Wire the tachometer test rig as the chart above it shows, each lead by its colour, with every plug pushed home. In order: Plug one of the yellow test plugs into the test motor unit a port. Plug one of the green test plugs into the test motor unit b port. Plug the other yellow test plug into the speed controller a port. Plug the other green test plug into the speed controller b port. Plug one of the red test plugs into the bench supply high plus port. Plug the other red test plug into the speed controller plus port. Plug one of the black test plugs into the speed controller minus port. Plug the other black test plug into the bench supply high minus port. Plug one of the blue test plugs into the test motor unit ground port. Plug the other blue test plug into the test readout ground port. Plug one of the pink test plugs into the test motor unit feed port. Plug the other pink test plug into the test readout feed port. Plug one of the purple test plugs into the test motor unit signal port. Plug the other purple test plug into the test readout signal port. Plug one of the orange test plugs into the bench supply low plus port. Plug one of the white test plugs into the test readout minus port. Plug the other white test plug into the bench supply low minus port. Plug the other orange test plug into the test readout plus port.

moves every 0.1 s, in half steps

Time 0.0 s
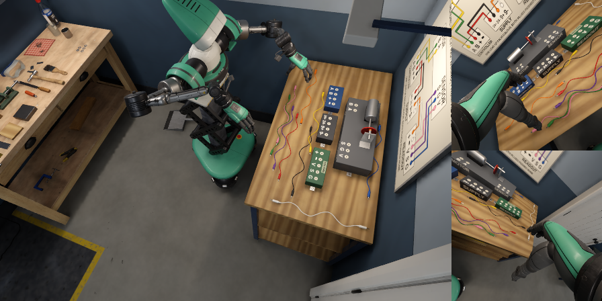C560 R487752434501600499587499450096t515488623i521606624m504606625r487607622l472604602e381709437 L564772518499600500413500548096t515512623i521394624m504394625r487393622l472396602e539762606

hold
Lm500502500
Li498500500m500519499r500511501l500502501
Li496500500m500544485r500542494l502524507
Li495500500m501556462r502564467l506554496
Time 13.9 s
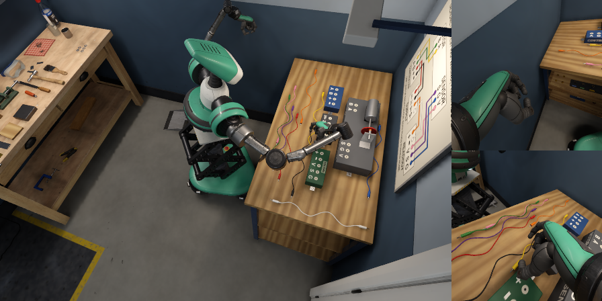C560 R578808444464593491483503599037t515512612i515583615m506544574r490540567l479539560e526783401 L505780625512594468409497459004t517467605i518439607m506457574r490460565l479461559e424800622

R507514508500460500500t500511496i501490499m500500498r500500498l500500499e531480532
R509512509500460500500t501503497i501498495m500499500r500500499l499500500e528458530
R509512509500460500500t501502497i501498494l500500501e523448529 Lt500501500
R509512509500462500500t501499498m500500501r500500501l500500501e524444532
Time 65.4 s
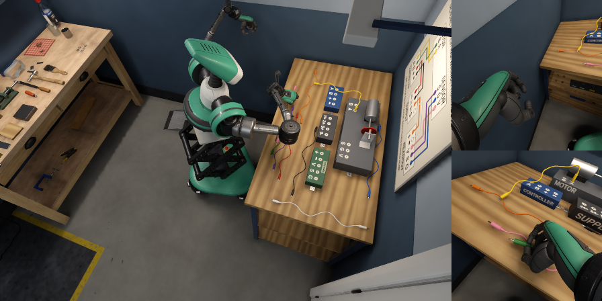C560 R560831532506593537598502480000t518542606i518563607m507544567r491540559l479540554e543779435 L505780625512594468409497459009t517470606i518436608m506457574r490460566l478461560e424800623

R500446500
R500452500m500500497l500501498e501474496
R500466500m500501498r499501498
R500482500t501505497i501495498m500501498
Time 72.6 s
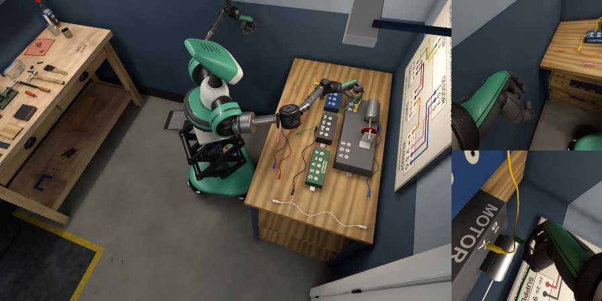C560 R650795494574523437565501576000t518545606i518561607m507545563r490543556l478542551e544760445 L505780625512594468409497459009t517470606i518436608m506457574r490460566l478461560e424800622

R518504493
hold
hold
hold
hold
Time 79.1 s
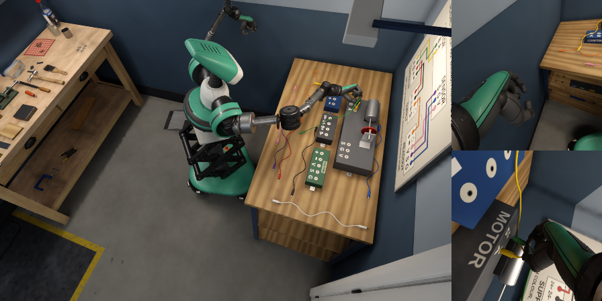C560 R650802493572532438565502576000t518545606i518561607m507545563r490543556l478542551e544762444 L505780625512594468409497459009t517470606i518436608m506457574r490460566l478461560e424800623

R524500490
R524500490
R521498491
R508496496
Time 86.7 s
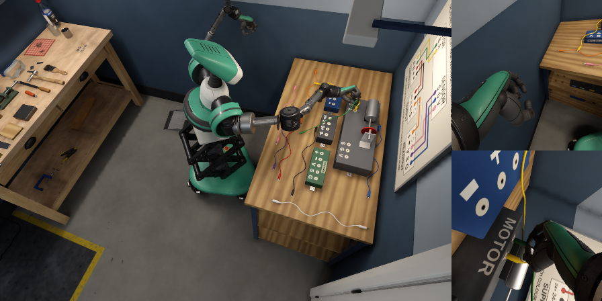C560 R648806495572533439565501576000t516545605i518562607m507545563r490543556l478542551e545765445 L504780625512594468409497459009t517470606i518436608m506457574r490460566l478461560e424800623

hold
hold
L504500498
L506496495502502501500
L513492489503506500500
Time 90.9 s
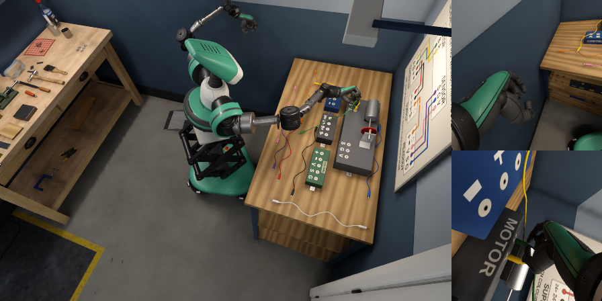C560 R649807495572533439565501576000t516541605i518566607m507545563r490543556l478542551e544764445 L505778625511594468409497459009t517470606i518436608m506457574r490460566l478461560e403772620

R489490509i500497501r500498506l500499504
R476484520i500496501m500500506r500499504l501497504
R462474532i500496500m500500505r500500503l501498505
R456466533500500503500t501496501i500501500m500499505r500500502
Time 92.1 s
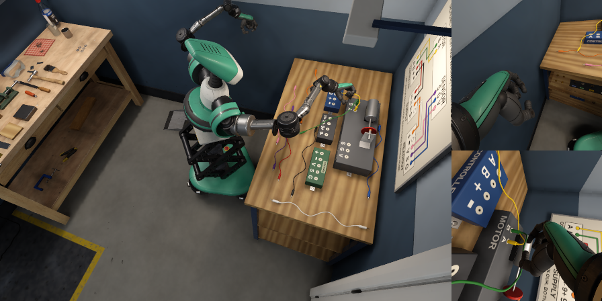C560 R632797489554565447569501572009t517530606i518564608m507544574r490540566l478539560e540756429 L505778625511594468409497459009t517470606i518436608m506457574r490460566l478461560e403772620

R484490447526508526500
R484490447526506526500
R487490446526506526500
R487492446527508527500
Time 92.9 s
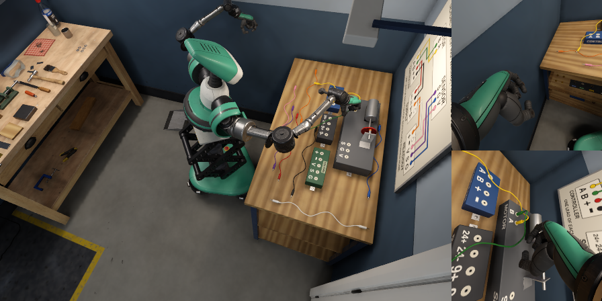C560 R626795469522594473575502566009t517530606i518564608m507544574r490540566l478539560e532759412 L505778625511594468409497459009t517470606i518436608m506457574r490460566l478461560e403771620

R486496445527508524500e486512472
R487492446528508523500e486510475
R487490446530508524500e487510481
R486490445530506524500e489510482
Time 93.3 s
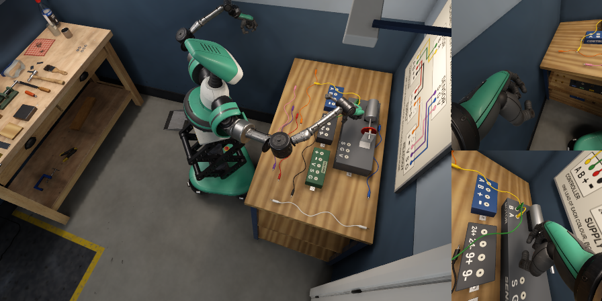C560 R621794457501600495579502561009t517530606i518564608m507544574r490540566l478539560e529761406 L505778625511594468409497459009t517470606i518436608m506457574r490460566l478461560e403772620

R486490445529506521500
R486492445529506521500
R486490445529508521500
R486494445529508521500
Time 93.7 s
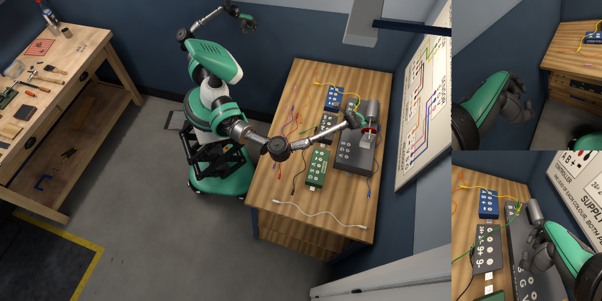C560 R618792446486598517582502558009t517530606i518564608m507544574r490540566l478539560e527763403 L505778625511594468409497459009t517470606i518436608m506457574r490460566l478461560e403772620

R486492448529506521500
R487494451527506520500
R489494460523506517500
R492496470515504511500
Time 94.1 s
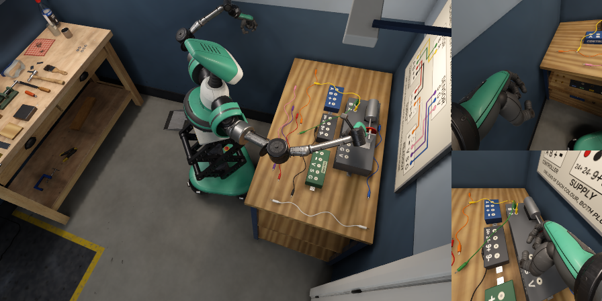C560 R615790437474590536584502554009t517530606i518564608m507544574r490540566l478539560e526766402 L505778625511594468409497459009t517470606i518436608m506457574r490460566l478461560e403772620

R496498485506502505500
hold
hold
hold
hold
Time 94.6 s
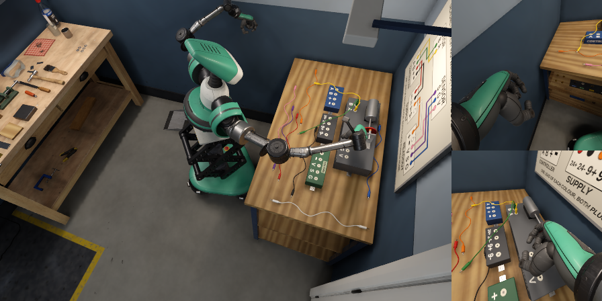C560 R614790435473588539584503554009t517530606i518564608m507544574r490540566l478539560e527766402 L505778625511594468409497459009t517470606i518436608m506457574r490460566l478461560e403772620

B500500502
B500500509
B500500521
B500500534
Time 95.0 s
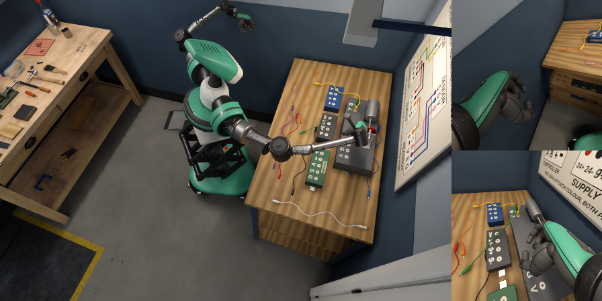C560 R617790442471588538582503557009t517530606i518564608m507544574r490540566l478539560e529766405 L499778627512594468410497456009t517470606i518436608m506457574r490460566l478461560e399772619

B500500547
B500500557
B500500566
B500500572
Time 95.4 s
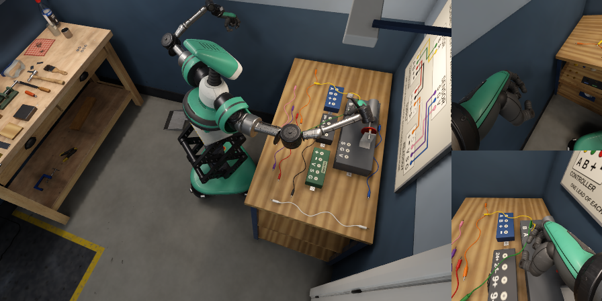C560 R623790474465588532571503570009t517530606i518564608m507544574r490540566l478539560e543766420 L476778636518594471419497441009t517470606i518436608m506457574r490460566l478461560e381772612

B500500577
B500500578
B499499577
B499499574
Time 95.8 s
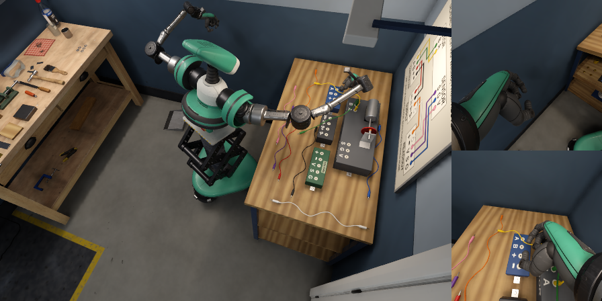C560 R624790516459588523553503585009t517530606i518564608m507544574r490540566l478539560e557766446 L444778641524594476435497424009t517470606i518436608m506457574r490460566l478461560e356772596

B500500568
B501500560
B500500550
B500500539
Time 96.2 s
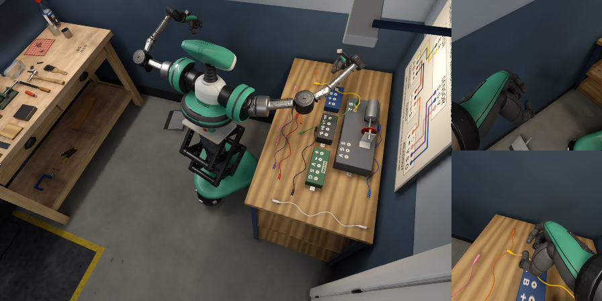C560 R618790547455588516539503592009t517530606i518564608m507544574r490540566l478539560e564766468 L420778640528594480448497414009t517470606i518436608m506457574r490460566l478461560e340772580

B500500526
R500498497502500501500 B500500512
hold
hold
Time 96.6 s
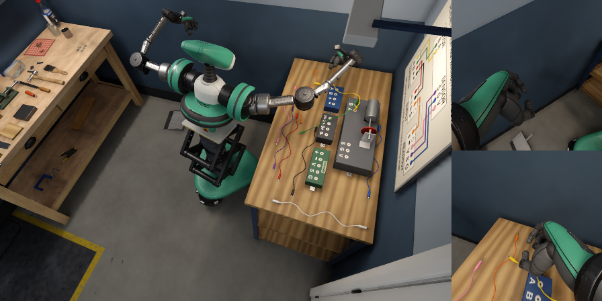C560 R616790553454588515535503593009t517530606i518564608m507544574r490540566l478539560e566766474 L415778639528594481451497413009t517470606i518436608m506457574r490460566l478461560e336772575

hold
hold
R498518499
R500538497
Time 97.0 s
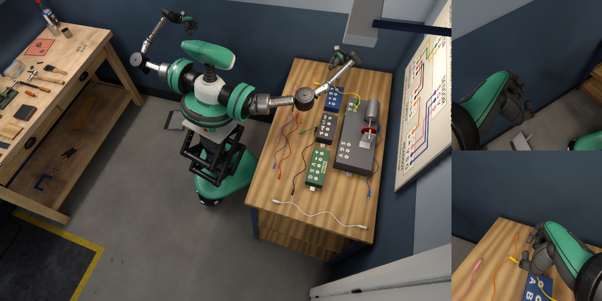C560 R616791553454588515535502593009t517530606i518564608m507544574r490540566l478539560e566766474 L415778639528594481451497413009t517470606i518436608m506457574r490460566l478461560e336772575

R502560497
R501574498
R500586497
R500588497500502500500
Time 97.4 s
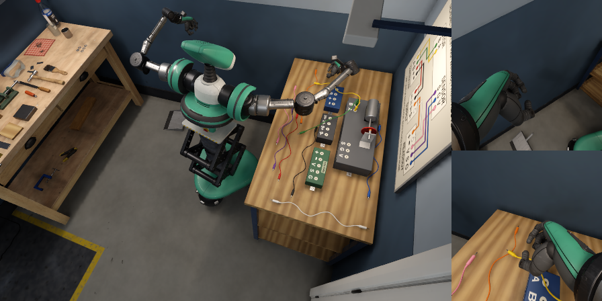C560 R616809552454588515535503594009t517530606i518564608m507544574r490540566l478539560e566772471 L415778639528594481451497413009t517470606i518436608m506457574r490460566l478461560e336772575

R501584496
R501574496
R501556498
R500538500e500504503
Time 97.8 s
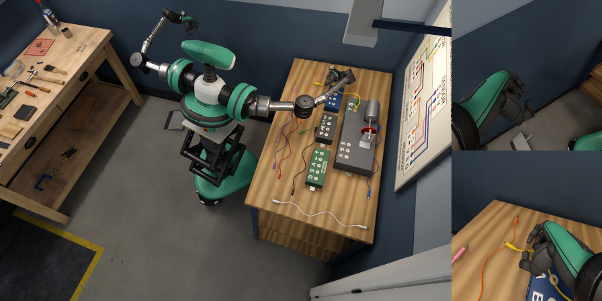C560 R616823552454588515536503593009t517530606i518564608m507544574r490540566l478539560e566776470 L415778639528594481451497413009t517470606i518436608m506457574r490460566l478461560e336772575

R500520500
hold
hold
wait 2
R495500504498504493500
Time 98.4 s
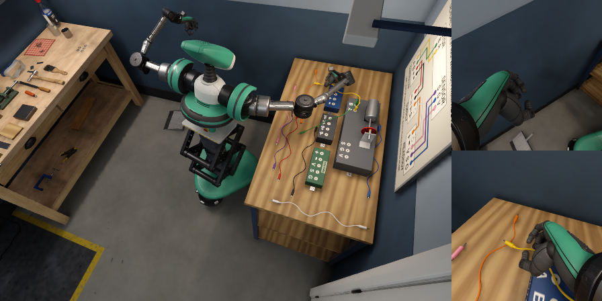C560 R616825551454588515536503593009t517530606i518564608m507544574r490540566l478539560e566776470 L415778639528594481451497413009t517470606i518436608m506457574r490460566l478461560e336772575

R488502506495510486500
R482504507490514480500
R481504509486518475500
R479504512486520472500
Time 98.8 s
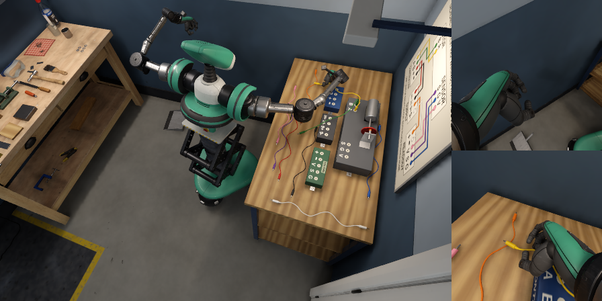C560 R614826553468594513545503589009t517530606i518564608m507544574r490540566l478539560e564775462 L415778639528594481451497413009t517470606i518436608m506457574r490460566l478461560e336772575

R476506512486520472500
R476506512483520473500
R479508512482518474500
R485510511485516479500
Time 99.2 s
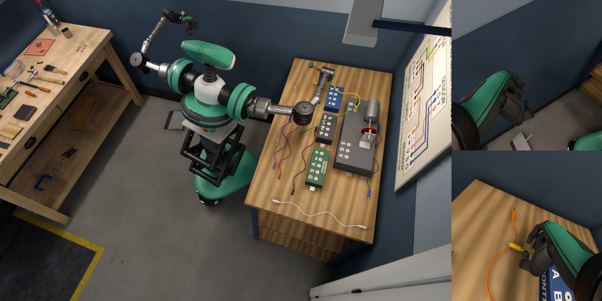C560 R610827555489599505558503582009t517530606i518564608m507544574r490540566l478539560e563774458 L415778639528594481451497413009t517470606i518436608m506457574r490460566l478461560e336772575

R491514506489512485500
R497520500494508491500
R501524496
R504522495498500499500
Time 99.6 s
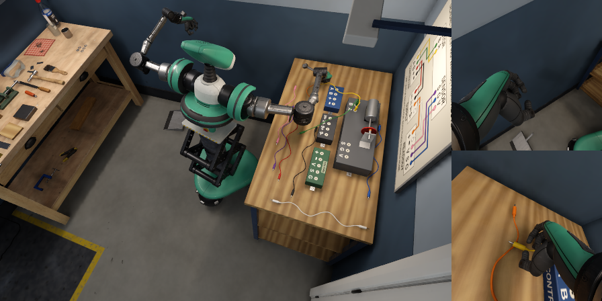C560 R609831556496600501563502578009t517530606i518564608m507544574r490540566l478539560e563774458 L415778639528594481451497413009t517470606i518436608m506457574r490460566l478461560e336772575

R504516495
hold
R501502498
Rt500503500i500497499
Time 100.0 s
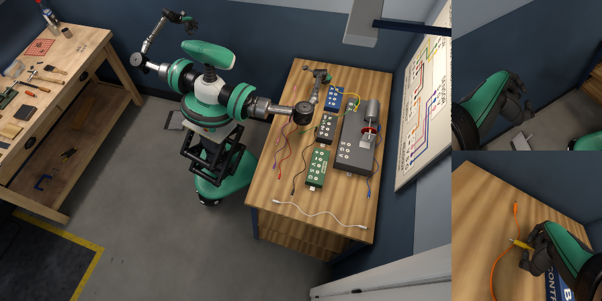C560 R610834555497600500562502578009t517530606i518564608m507544574r490540566l478539560e563774458 L415778639528594481451497413009t517470606i518436608m506457574r490460566l478461560e336772575

Rt500505500i500495500
Ri500495500
Ri500495500
Ri501495500
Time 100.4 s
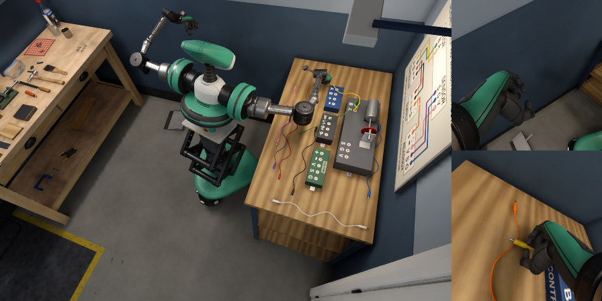C560 R610834555496600500562502578002t517535606i518559608m507544574r490540566l478539560e563774458 L415778639528594481451497413009t517470606i518436608m506457574r490460566l478461560e336772575

Rt500501500i501495500
Rt500502500i500499500
Rt500501499i500497498
Rt501503498i501496497m500500497r500500497l501500497
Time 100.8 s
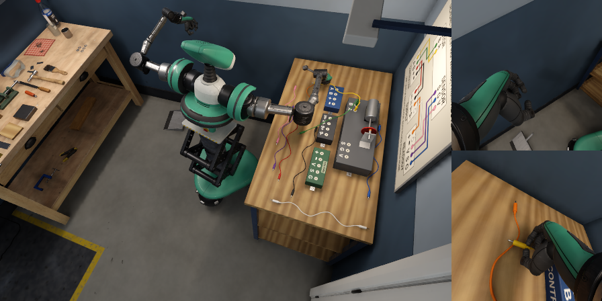C560 R610834555496600500562502578000t517536606i518556608m507544574r490540566l478539560e563774458 L415778639528594481451497413009t517470606i518436608m506457574r490460566l478461560e336772575

hold
Rm500500497r500500497
Ri500497499m500500497r500500497l500500497
Rm500500497r500500497
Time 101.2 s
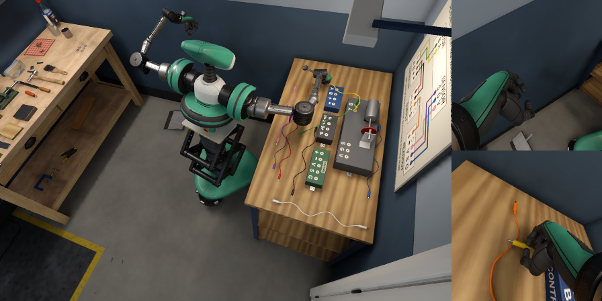C560 R610834555496600500562502578000t518536606i519555607m507544571r490540563l479539556e563774458 L415778639528594481451497413009t517470606i518436608m506457574r490460566l478461560e336772575

Rm500500497
Rt500503499m500500497r500501498l500501498
hold
hold
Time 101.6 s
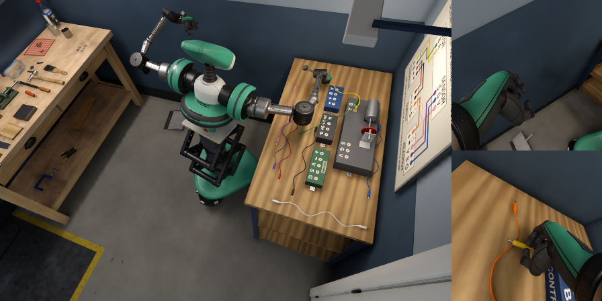C560 R610834555496600500562502578000t518536606i519554607m507544567r490541560l479540554e563774458 L415778639528594481451497413009t517470606i518436608m506457574r490460566l478461560e336772575

Rt500502499i500498499
Rt500499500i500503500m500500502r500500502l500500502
Rt500495500i499508500r500498503l501498503
Rt500494501i499509500m499500507r500499506l500499505
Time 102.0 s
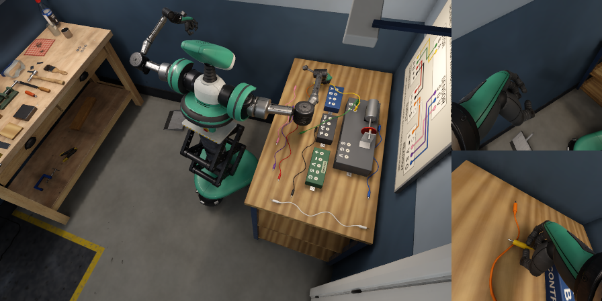C560 R610834555496600500562502578003t518533606i518559607m507544568r490540562l479539556e563774458 L415778639528594481451497413009t517470606i518436608m506457574r490460566l478461560e336772575

Ri499507501
Rl500500503
R500498500t500499500i500501500m500500502
R499494502
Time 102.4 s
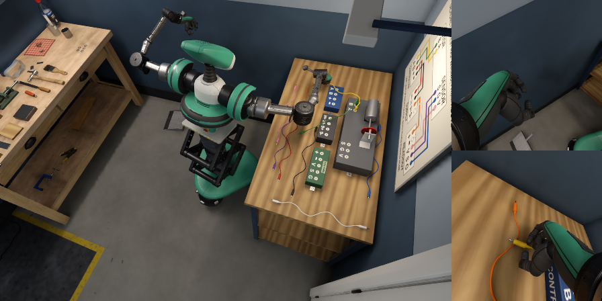C560 R610833555496600500562502578009t518530607i518564608m506544574r490540566l479539559e563774458 L415778639528594481451497413009t517470606i518436608m506457574r490460566l478461560e336772575

R498492503
hold
hold
Rt500503500i500497500
Rt500505500i500495500
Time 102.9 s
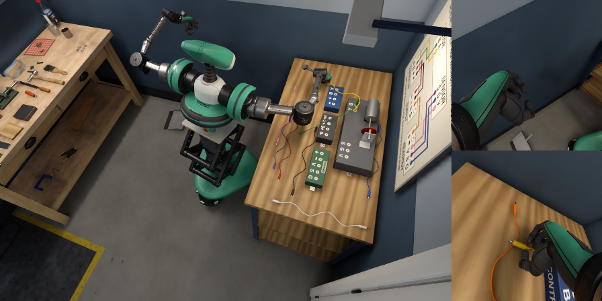C560 R609833556496600500562502578007t518531607i518563608m506544574r490540566l479539559e563774458 L415778639528594481451497413009t517470606i518436608m506457574r490460566l478461560e336772575

hold
Ri501495500
Rt500502500i501495500
Ri501495500
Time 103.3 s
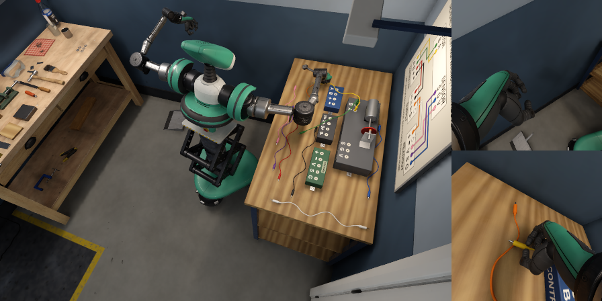C560 R609833556496600500562502578000t518535607i519557608m506544574r490540566l479539559e563774458 L415778639528594481451497413009t517470606i518436608m506457574r490460566l478461560e336772575

Rt500502500i500495500
Rt500498500i500499500
Rt500501498i500498498m500500499
Rt501504497i501496497m500500497r500500497l500501498
